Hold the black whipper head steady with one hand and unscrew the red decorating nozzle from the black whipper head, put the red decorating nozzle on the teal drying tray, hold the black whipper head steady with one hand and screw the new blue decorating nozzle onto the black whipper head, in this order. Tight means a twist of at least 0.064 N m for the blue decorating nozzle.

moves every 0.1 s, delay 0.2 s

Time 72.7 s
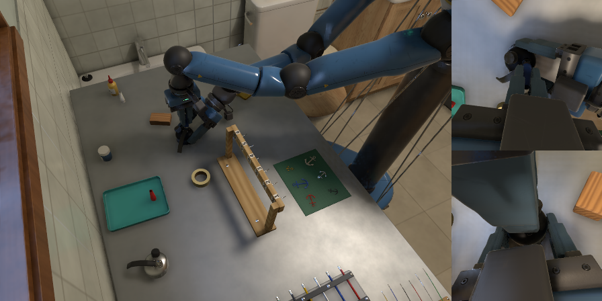C554 R469703416433558454444500583059e575666487 L471689419500600500593500536012e550645418

L501500501501551499500
L501500501501552499500
L501500501500552499500
L501500501500551500500
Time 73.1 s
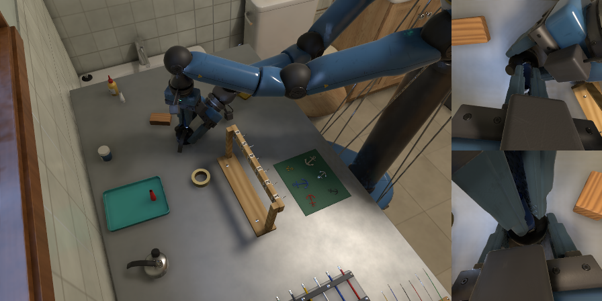C554 R469703416433557454443500583059e575666487 L471689419500600500592500460012e550645418

L501500501501551500500
L501500500501543499510
L501500500500523499509
hold
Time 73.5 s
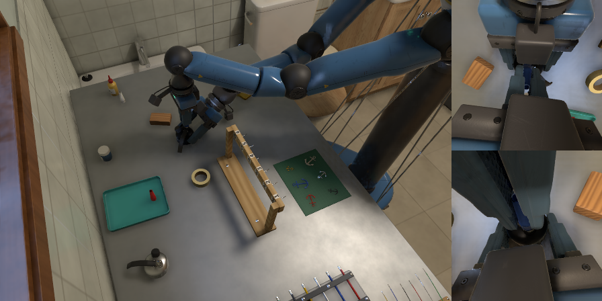C554 R469703416432557454443500582059e575666487 L471689419499600500538500407012e550645418

hold
hold
hold
hold
hold
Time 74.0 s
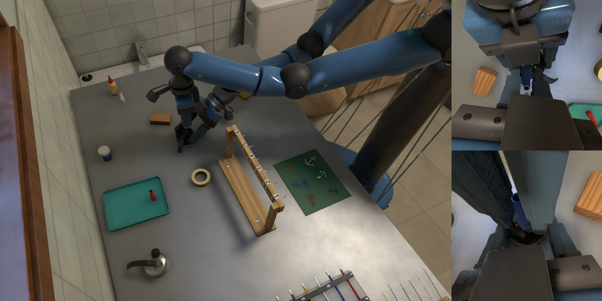C554 R469703416433558454443500582059e575666487 L471689419500600500526500403021e550645418

L500500500500477500500
L500500500500455500500
L500500500500448500500
L500500500500447500500
L500500500500446500500
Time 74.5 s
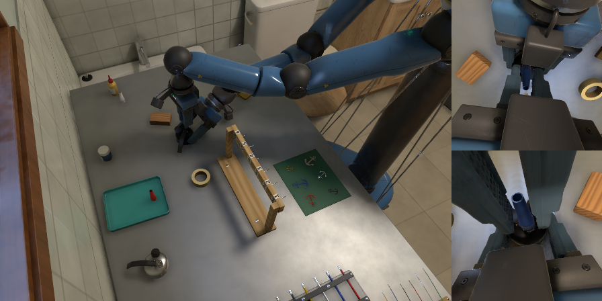C554 R469703416433558454443500582059e575666487 L471689419500600500565500424021e550645418

L500499500500446500500
L500499500500447500500
L500500500500447500500
L500500500500447500500
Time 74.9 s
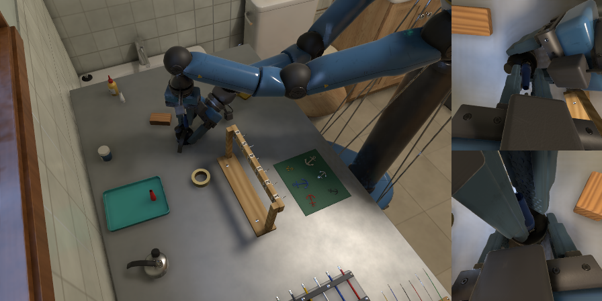C554 R469703416433558454443500582059e575666487 L471689419500600500600500496021e550645418

L500500500500447500500
L500500500500446500500
L501500500500446500500
L501500501500447500500
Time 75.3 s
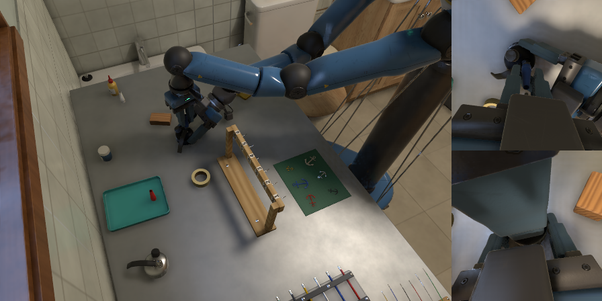C554 R469703416433558454443500582059e575666487 L471689419500600500572500570021e550645418

L500500501500447500500
L499500500500447500500
L500499500500447500500
L500499500500447500500
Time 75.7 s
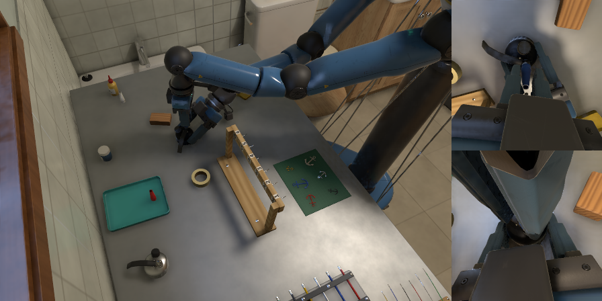C554 R469703416433558454443500582059e575666487 L471689419500600500497500600021e550646418

L500500500500446500500
L500500500500446500500
L500500500500447500500
L500500500500447500500
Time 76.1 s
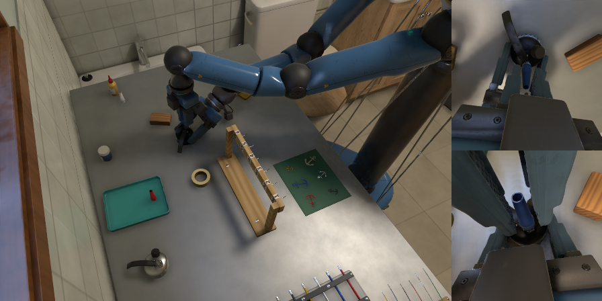C554 R469703416433558454443500582059e575666487 L471689419500600500425500566021e550645418

L500500500500447500500
L500499500500446500500
L500499500500447500500
L500500500500447500500
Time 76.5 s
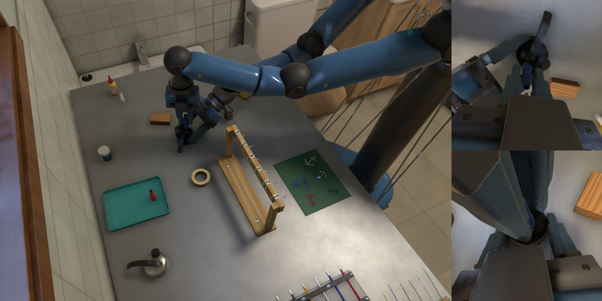C554 R469703416433558454443500582059e575666487 L471689419500600500400500501021e550645418

L500500500500447500500
L500499500500446500500
L500499500500450500479
L500500500500470500500
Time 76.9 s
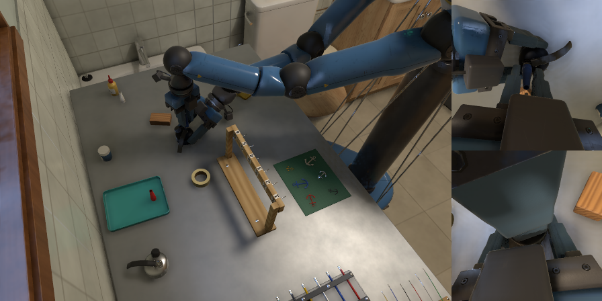C554 R469703416433558454443500582059e575666487 L471689419501600500439500421021e549645418

L500500500500490500500
hold
hold
hold
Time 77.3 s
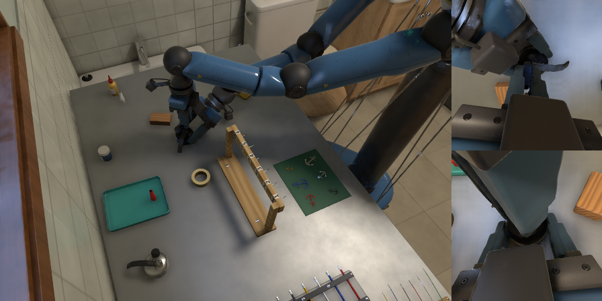C554 R469703416433558454443500582059e575666487 L471689419500600501473501404012e549645418

L500500500500504500500
L500500500500523500500
L500500500500543501500
L500500500500551501500
L500500500500553500500
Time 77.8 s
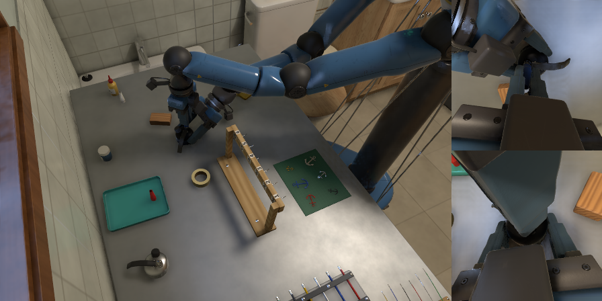C554 R469703416433558454443500582059e575666487 L471689419501600500458501409012e549644418

L500500500500553500500
L500500500500553500500
L500500500500554500500
L500500500500554500500
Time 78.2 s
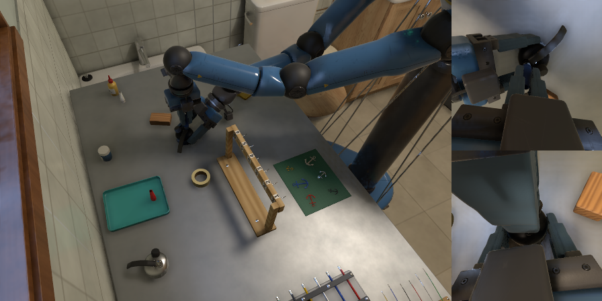C554 R469703416433557454443500582059e575666487 L471689419500600500406500467012e549645418

L500500500501553500500
L501500500501553500500
L501500500500553500500
L501500500500553500500
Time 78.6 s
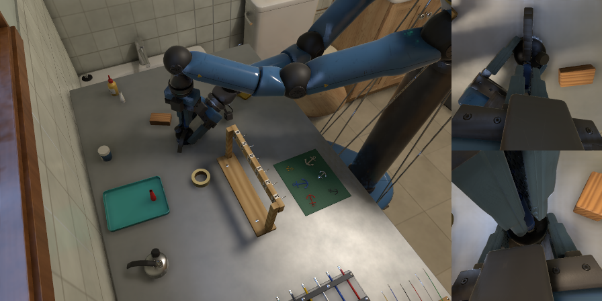C554 R469703416433558454443500582059e575666487 L471689419500600500411500546012e549645418

L500500501501553500500
L500500500501554499500
L500500500500554500500
L501500500500553500500
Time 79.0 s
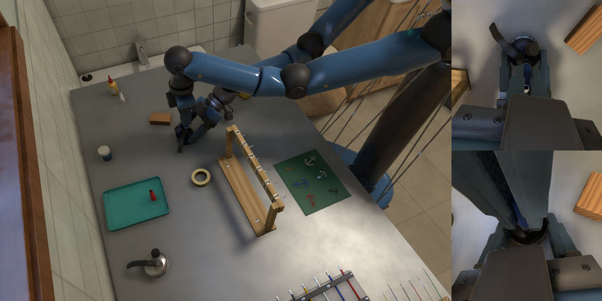C554 R469703416432558454443500582059e575666487 L471689419500600500473500596012e550645418

L501500500500553500500
L501500500500554500500
L501500500500554499500
L500500500500553499500
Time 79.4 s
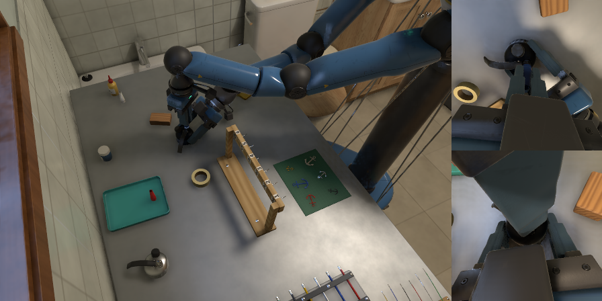C554 R469703416433558454443500582059e575666487 L471689419500600500552500585012e550645418

L500500500500553500500
L501500500501553500500
R500500500 L501500500500553499500
L501500500500553500500
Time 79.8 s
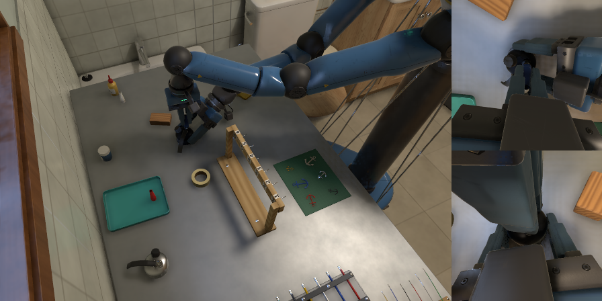C554 R469703416433558454443500582059e575666487 L471689419500600500598500520012e550645418

L500500500500554500500
L500500500500554499500
L500500500500553500500
L500500500500549500510
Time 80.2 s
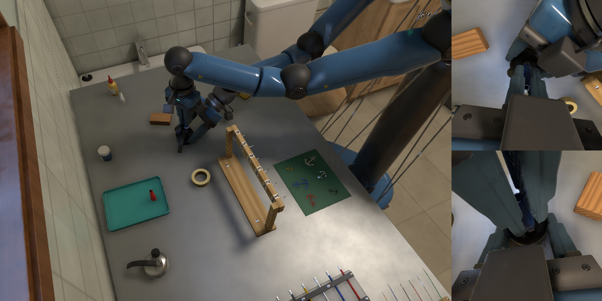C554 R469703416433558454443500582059e575666487 L471689419500600500581500442012e550645418

L500500500500531500500
hold
hold
hold
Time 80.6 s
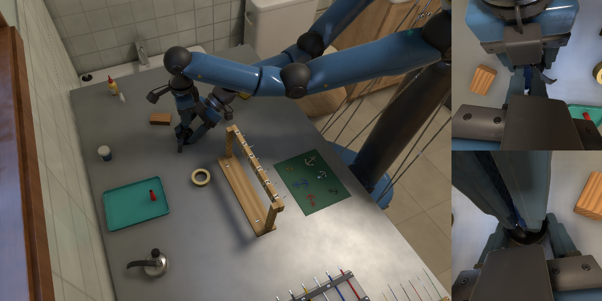C554 R469703416433558454443500582059e575666487 L471689419500600500527500404012e550645418

hold
hold
hold
L501500500500477500500
L501500500500455500500
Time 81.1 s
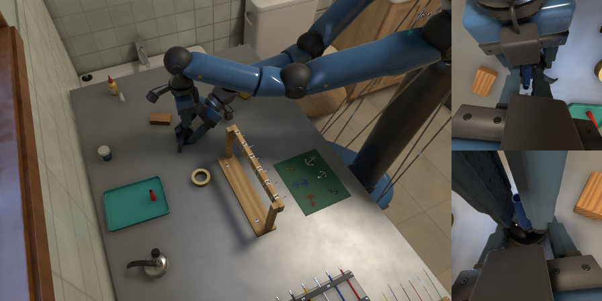C554 R469703416433558454443500582059e575666487 L471689419500600500527500404022e550645418

L500500500500448500500
L500499500500447500500
L500499500500446500500
L500500500500446500500
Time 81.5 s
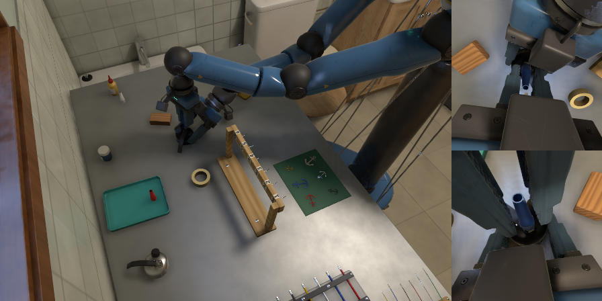C554 R469703416433558454443500582059e575666487 L471689419500600500579500439022e550645418

L500500500500447500500
L500500500500447499500
L500500500500447499500
L500500500500447500500
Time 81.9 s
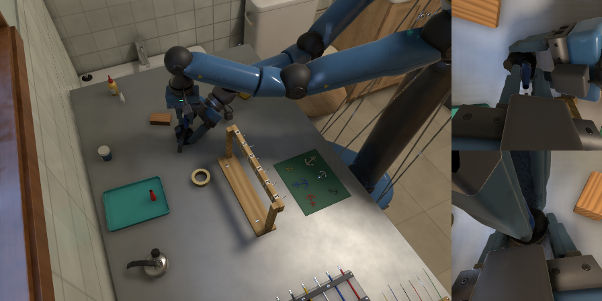C554 R469703416433558454443500582059e575666487 L471689419500600500599500516022e550645418

L500500500500446500500
L500499500500446500500
L500499500500447500500
L500500500500447500500
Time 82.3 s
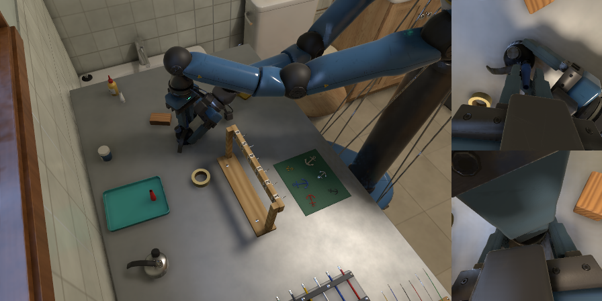C554 R469703416433558454443500582059e575666487 L471689419500600500555500584022e550645418

L500500500500447500500
L500500500500447500500
L501500500500447500500
L501500500500447500500
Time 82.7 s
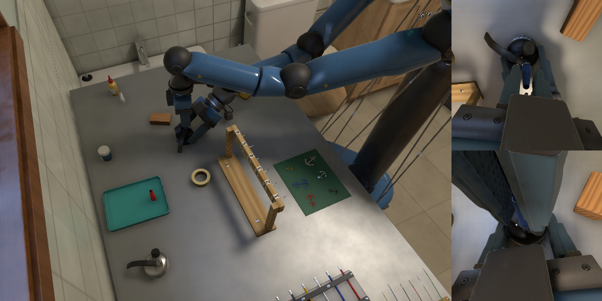C554 R469703416433558454443500582059e575666487 L471689419500600500477500597022e550645418

L500500500500446500500
L500500500500446500500
L500500500500447500500
L500500500500447500500
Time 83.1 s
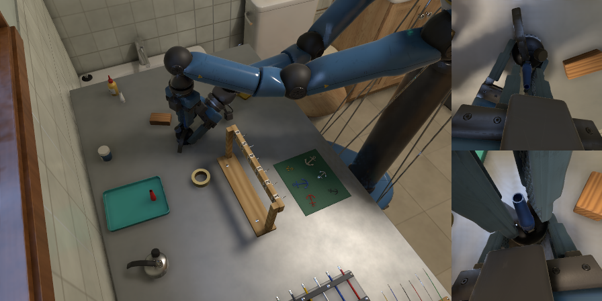C554 R469703416433558454443500582059e575666487 L471689419500600500413500549022e550645418

L500499500500447500500
L500499500500447500500
L500500500500446500500
L500500500500446500500
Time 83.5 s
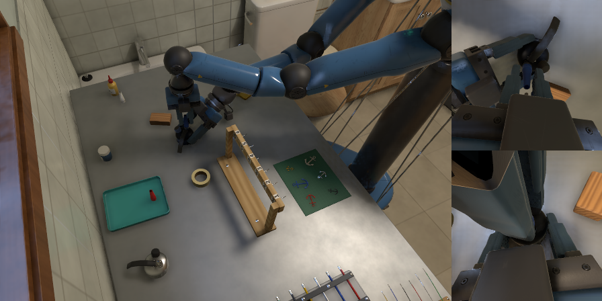C554 R469703416433558454443500582059e575666487 L471689419500600500404500471022e550645418

L500500500500447500500
L500500500500451500478
L500500500500469500500
hold
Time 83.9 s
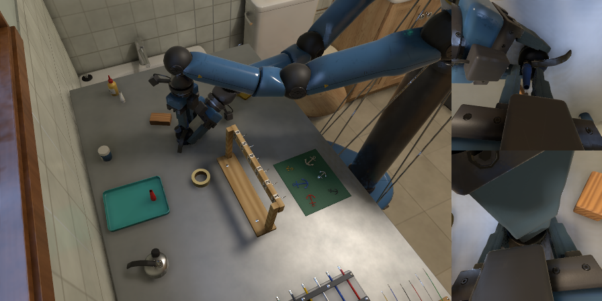C554 R469703416433558454443500582059e575666487 L471689419500600500456500410022e550645418

hold
hold
L500499500500500500500
L500499500500504500500
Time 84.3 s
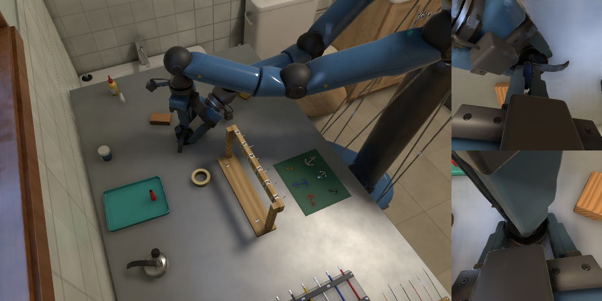C554 R469703416433558454443500582059e575666487 L471689419500600500473500404012e550645418

L500500500500523500500
L500500500500543500500
L500500500500551500500
L500500500500553500500
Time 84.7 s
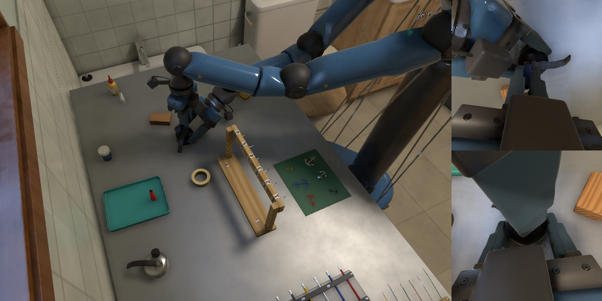C554 R469703416433558454443500582059e575666487 L471689419500600500450500413012e550645418

L500500500500553500500
L500500500500553500500
L501500500500554500500
L501500500500554500500
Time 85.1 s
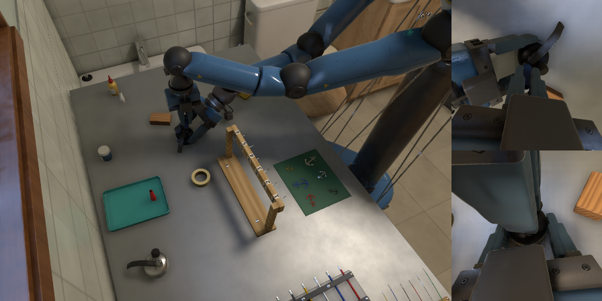C554 R469703416433557454443500582059e575666487 L471689419500600500403500476012e549645418

L500500500500553500500
L500500500500553500500
L500500500500553500500
L501500500500553500500
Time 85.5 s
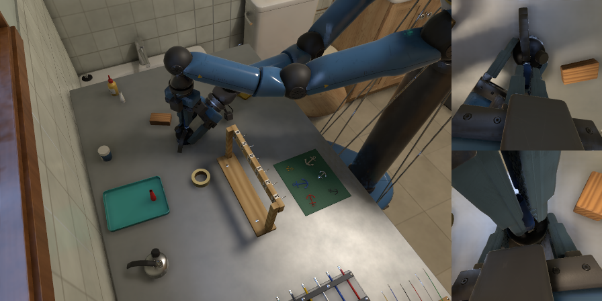C554 R469703416432557454443500582059e575666487 L471689419500600500417500555012e550645418

L501500500500554499500
L501500500500554499500
L500500500500553500500
L500500500500553500500
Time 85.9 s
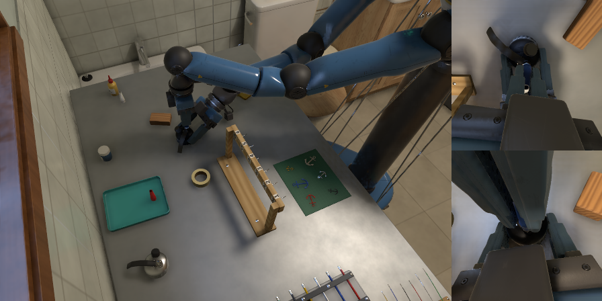C554 R469703416433557454443500582059e575666487 L471689419500600500484500599012e550645418

L500500500500553499500
L500500500500553499500
L501500500500554500500
L501500500500554500500
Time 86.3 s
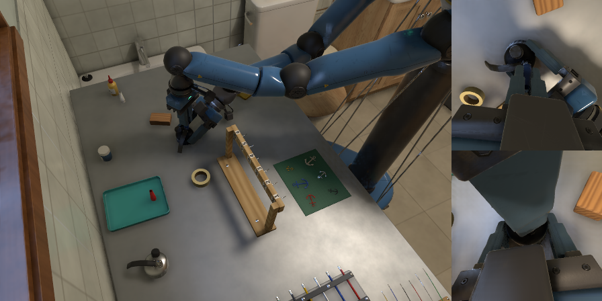C554 R469703416433558454443500582059e575666487 L471689419500600500561500580012e550645418

L501500500500553499500
L500500500500553499500
L500500500500554500500
L500500500500553500500
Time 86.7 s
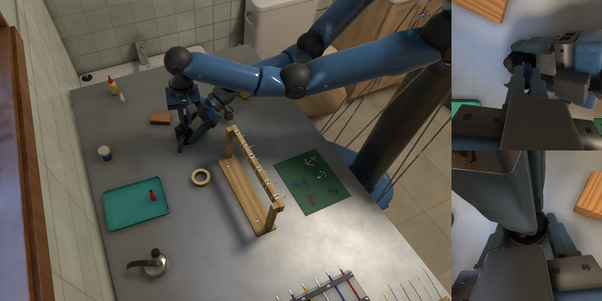C554 R469703416433558454443500582059e575666487 L471689419500600500600500510012e550645418

L501500500500553500500
L501500500500553500500
L500500500500553499500
L500500500500550499510
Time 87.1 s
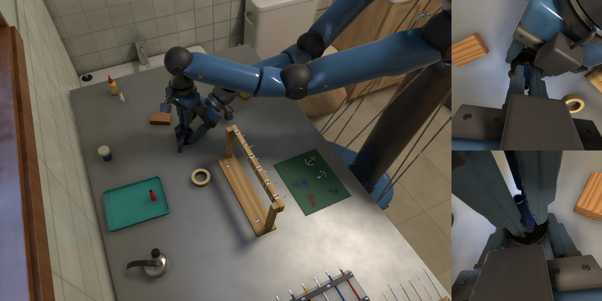C554 R469703416433557454443500582059e575666487 L471689419499600500575501434012e550646418

L500500500500531500500
hold
L500499500500502500500
hold
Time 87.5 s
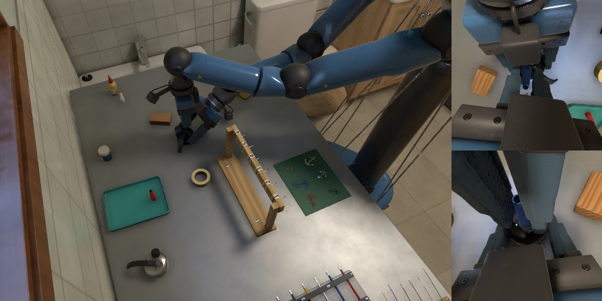C554 R469703416433557454443500582059e575666487 L471689419500600500527500404022e550645418

hold
hold
L500500500500477500500
L500500500500454500500
L500500500500447500500
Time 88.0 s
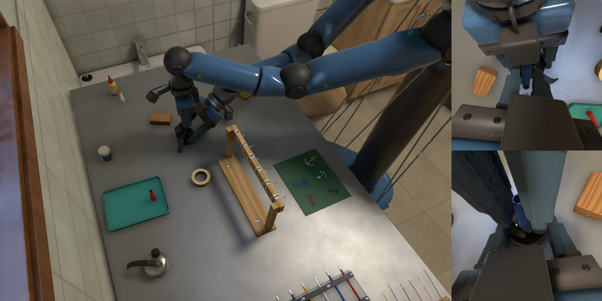C554 R469703416433557454443500582059e575666487 L471689419500600500526500403022e550645418

L500500500500447500500
L500500500500447500500
L500500500500447500500
L501500500500446500500
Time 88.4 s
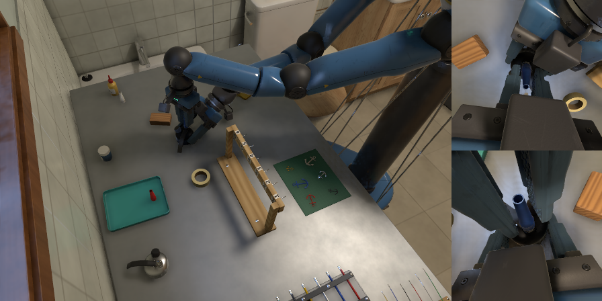C554 R469703416433557454443500582059e575666487 L471689419500600500585500447022e550645418

L501500500500446500500
L500500500500447500500
L500500500500447499500
L500500500500447499500
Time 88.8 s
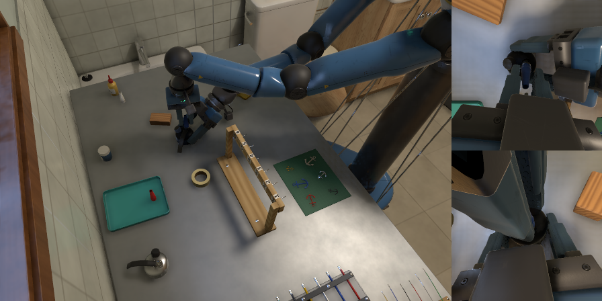C554 R469703416433557454443500582059e575666487 L471689419500600500596500527022e550646418

L500500500500447500500
L500499500500446500500
L500499500500446500500
L500500500500447500500
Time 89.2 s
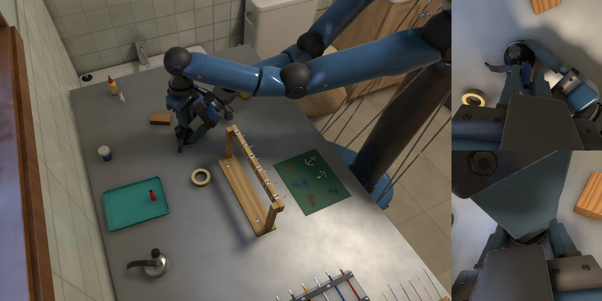C554 R469703416433557454443500582059e575666487 L471689419500600500547500588022e550645418

L500500500500447500500
L500500500500447500500
L500500500500447500500
L500500500500447500500
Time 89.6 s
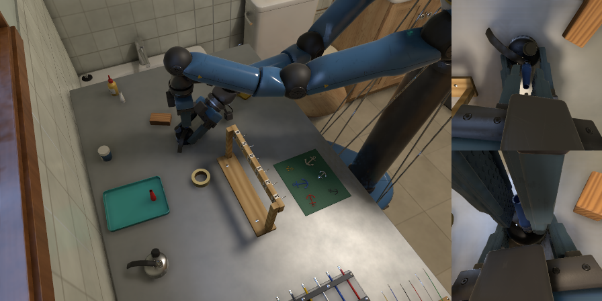C554 R469703416433557454443500582059e575666487 L471689419500600500477500597022e550645418

L500500500500446500500
L500499500500446500500
L500499500500447500500
L500500500500447500500
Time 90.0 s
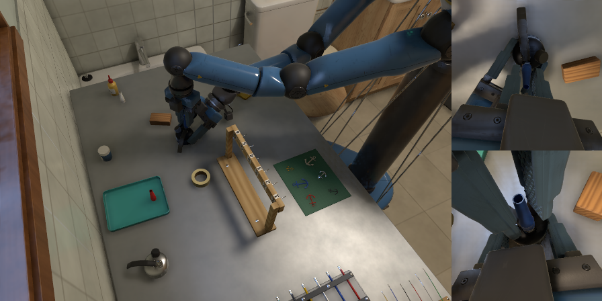C554 R469703416433557454443500582059e575666487 L471689419500600500408500540022e550645418

L500500500500447500500
L500500499500447500500
L500500499500446500500
L500500500500446500500
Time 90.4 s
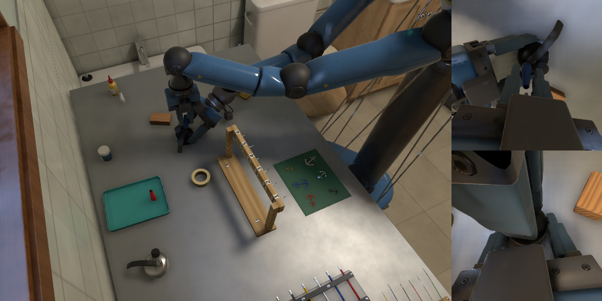C554 R469703416433557454443500582059e575666487 L471689419500600500408500461022e549645418

L501500501500450500478
L501500501500470500500
L500500500500490500500
hold
